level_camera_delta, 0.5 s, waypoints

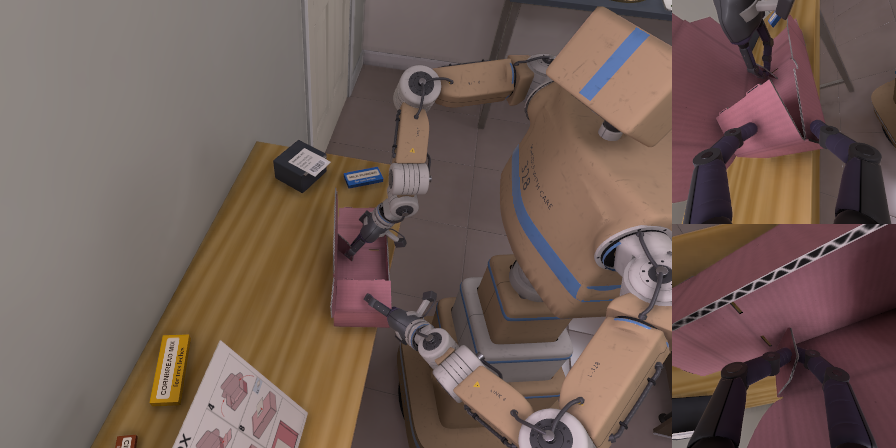R 47 1026 776, -46 88 7, -43 -16 -89, 0, tips 0 2 139, 0 12 147. L 114 985 584, -37 55 75, 79 62 -6, 62, tips 0 39 146, 0 -39 147. Base. Camera 1067, 0 77 64, 100 -1 0

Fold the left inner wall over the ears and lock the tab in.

R502512500501500496500t500519487i500454466 L493522511469509460496t500499500i500503500
